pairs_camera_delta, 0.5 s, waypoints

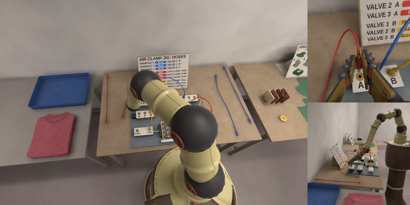R -129 -59 1182, -1 -27 96, 100 -2 1, 15. Base. Camera 1108, 0 -51 -86

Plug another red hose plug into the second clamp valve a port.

position x=+1 y=+2 z=+4 rotation rx=+0.3 ry=+0.0 rz=+0.0 grip=-15 | base forward=+0 left=+0 turn_left=+0.0
